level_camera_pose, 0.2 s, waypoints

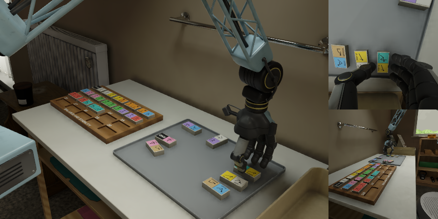R 256 552 784, 3 100 2, 74 -3 67, 39, tips 0 -32 175, 30 30 178, 0 30 178, -30 30 178. Camera 1365, 1 44 90, 100 -1 0
R564638446503600502574497567039t500500500i500500500m500500500r500500500

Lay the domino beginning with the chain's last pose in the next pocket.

R564643446504600503573495568039t500501500
